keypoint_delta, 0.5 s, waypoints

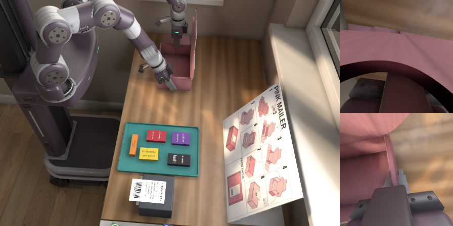R 48 1003 906, 48 88 -4, -5 -2 -100, 14. L 66 953 1128, 2 100 0, -6 0 -100, 0. Base. Camera 1766, 3 80 60, 100 -4 0

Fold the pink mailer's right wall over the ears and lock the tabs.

R497517500510494492511494501 L500505500498501500498501500
